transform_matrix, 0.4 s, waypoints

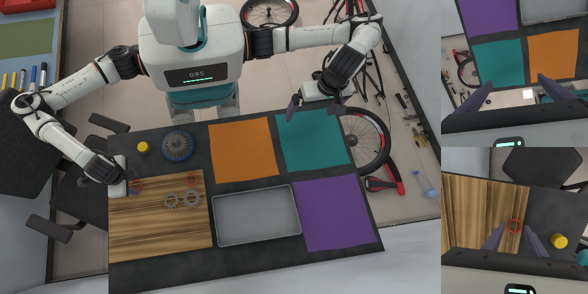R 430 -293 41, -1 1 -100, -100 0 1, 55. L 329 339 218, 0 0 -100, 0 -100 0, 128. Base. Camera 635 23 939, -32 2 -95, 15 99 -3
right matrix: 0.002 -1.000 -0.006 0.430 -1.000 -0.002 0.006 -0.293 -0.006 0.006 -1.000 0.041; gripper: 0.055
left matrix: 1.000 0.001 0.000 0.329 0.001 -1.000 -0.001 0.339 0.000 0.001 -1.000 0.218; gripper: 0.128
base: 0.000 0.000 0.000

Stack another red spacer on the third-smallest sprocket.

right matrix: 0.002 -1.000 -0.004 0.430 -1.000 -0.002 0.006 -0.291 -0.006 0.004 -1.000 0.027
